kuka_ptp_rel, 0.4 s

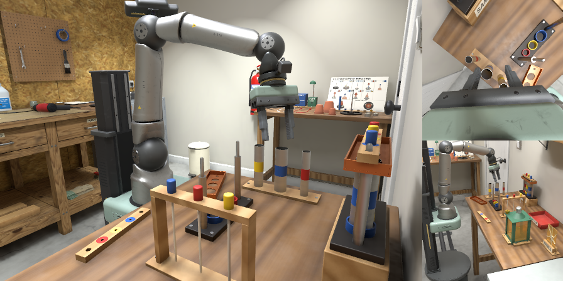R joints 16 0 26 106 -16 64 60, 475 15 162, 22 -22 -95, -71 -70 1, 56. Torso joints 347. Camera 691 -622 312, -53 81 -24, 84 54 -2

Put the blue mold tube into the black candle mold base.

PTP_REL {A1 -2.01, A2 1.64, A3 1.73, A4 0.71, A5 -2.85, A6 -0.57, A7 8.10}
